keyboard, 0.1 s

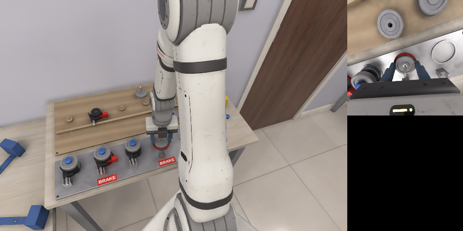R -4 682 452, 0 100 0, 99 0 13, 55. Base. Camera 1594, 5 76 65, 100 -6 0

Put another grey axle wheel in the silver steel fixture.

> z11
